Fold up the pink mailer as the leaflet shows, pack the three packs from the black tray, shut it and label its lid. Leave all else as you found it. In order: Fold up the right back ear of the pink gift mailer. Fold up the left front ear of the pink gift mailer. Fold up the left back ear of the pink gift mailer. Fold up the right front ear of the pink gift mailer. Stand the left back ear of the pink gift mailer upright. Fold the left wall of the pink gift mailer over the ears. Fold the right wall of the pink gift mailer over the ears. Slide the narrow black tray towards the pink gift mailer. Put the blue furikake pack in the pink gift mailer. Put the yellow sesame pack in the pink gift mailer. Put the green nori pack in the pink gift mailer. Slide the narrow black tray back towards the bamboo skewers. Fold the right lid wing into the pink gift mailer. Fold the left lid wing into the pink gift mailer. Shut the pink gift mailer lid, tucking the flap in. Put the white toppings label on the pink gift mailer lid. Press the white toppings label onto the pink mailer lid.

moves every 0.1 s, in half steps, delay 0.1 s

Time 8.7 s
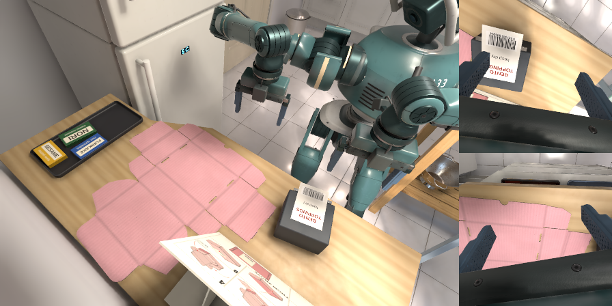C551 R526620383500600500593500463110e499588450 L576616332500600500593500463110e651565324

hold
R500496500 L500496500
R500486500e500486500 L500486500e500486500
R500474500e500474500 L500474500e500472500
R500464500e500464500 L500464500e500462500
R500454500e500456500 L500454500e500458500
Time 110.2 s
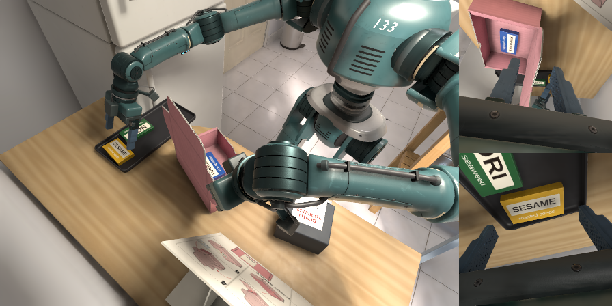C551 R424643377474591468573497432104e486594453 L502609318474587542416500446040e592570297

hold
R501500497
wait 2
R499504498
R493524492
R487546487500502500500
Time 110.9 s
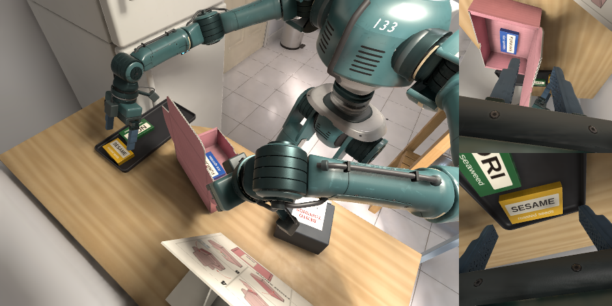C551 R424644376474591468573497432104e487594452 L502609318474587542416500446040e592570297

R488546488
R489534490
R490528492
R493526492500500500497
R495516496
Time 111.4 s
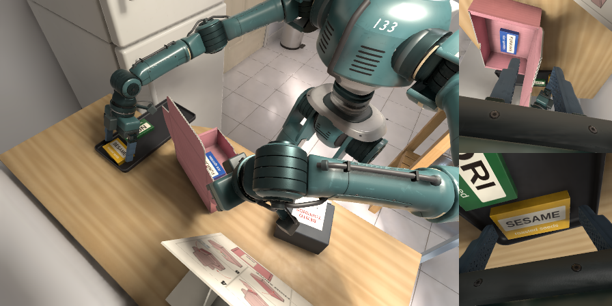C551 R421654373474591468573496431104e489596443 L502609318474587542416500446040e592570297

R497504499501500502497
hold
R500502500500500500497
hold
R500502500499500498497
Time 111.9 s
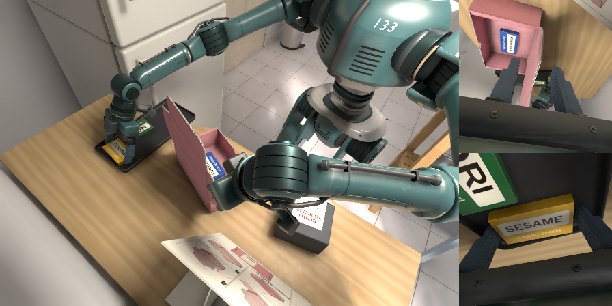C551 R420656372473591468573497431096e490596441 L502609318474587542416500446040e592570297

hold
R502502499500500500497
hold
R500502500500500500497
hold
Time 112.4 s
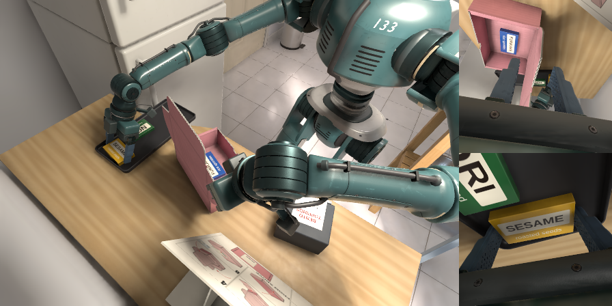C551 R420656372473591468573497431090e490596441 L502609318474587542416500446040e592570297

R500502500499500498497
R500502500499500498497
R500502500500500500497
R500502500500500500497
R500502500500500500497
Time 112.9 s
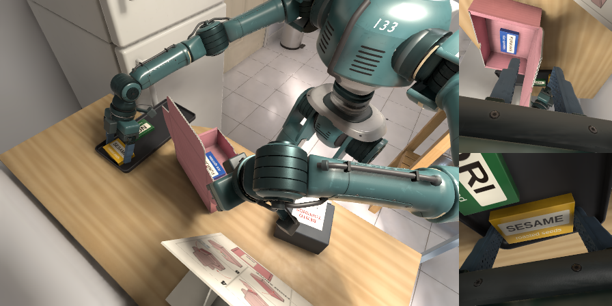C551 R420656372473591468573497431089e490596441 L502609318474587542416500446040e592570297

R500498500499500498497
R499484498499500498497
R499466503500500500497
R508454530500500500497
R519450561500500500497e480496604
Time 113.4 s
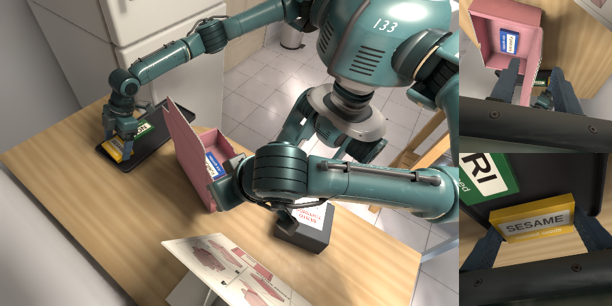C551 R421651373473591468573497431088e489595442 L502609318474587542416500446040e592570297

R534454577500500500497e486496622
R555460581499502498497e499498628
R574466579499504498497e508494625
R592470569500510500497e516490614
R607476556500514500497e521490595
